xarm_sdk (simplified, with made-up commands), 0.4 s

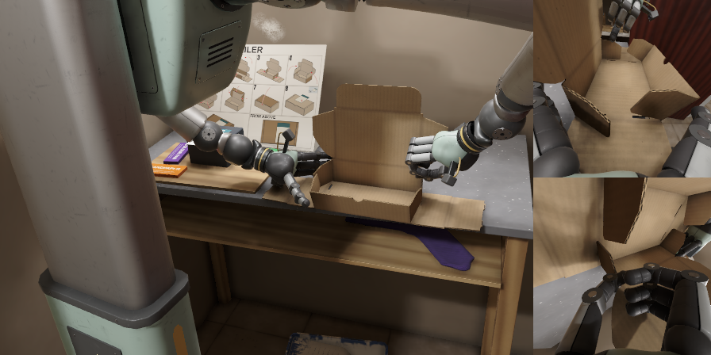R 494 -296 72, 27 65 -71, -35 75 56, 0, tips 0 1 145, 23 11 109, 0 11 108, -23 11 108. L 440 -93 35, 10 -96 -27, -99 -11 0, 126, tips 0 103 125, 23 -103 129, 0 -102 130, -23 -101 129. Base. Camera -510 -555 594, 75 49 -45, 51 -86 -9
right.set_servo_cartesian([493.6, -295.8, 72.3, 141.7, 25.4, -173.7])
right.set_gripper_position(0)
right.move_thumb(0.0, 1.4, 145.0)
right.move_index(23.0, 11.1, 108.6)
right.move_middle(0.0, 11.2, 108.3)
right.move_ring(-23.0, 11.1, 108.5)
left.set_servo_cartesian([439.9, -92.9, 35.5, -179.2, -74.2, -84.7])
left.set_gripper_position(850)
left.move_thumb(0.0, 102.5, 125.2)
left.move_index(23.0, -102.8, 128.6)
left.move_middle(0.0, -101.8, 129.9)
left.move_ring(-23.0, -101.0, 129.5)
base.move(0.0, 0.0, 0.0)

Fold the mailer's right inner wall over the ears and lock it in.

right.set_servo_cartesian([493.4, -296.7, 59.0, 142.1, 24.6, -173.8])
right.set_gripper_position(133)
right.move_thumb(0.0, -26.7, 152.4)
right.move_index(23.0, 11.0, 108.7)
right.move_middle(0.0, 12.0, 108.2)
right.move_ring(-23.0, 10.9, 108.7)
left.set_servo_cartesian([440.3, -93.6, 34.7, -179.4, -74.1, -84.4])
left.move_thumb(0.0, 102.5, 125.3)
left.move_index(23.0, -102.8, 128.7)
left.move_middle(0.0, -104.5, 126.9)
left.move_ring(-23.0, -102.1, 128.4)
base.move(0.1, 0.0, 0.0)
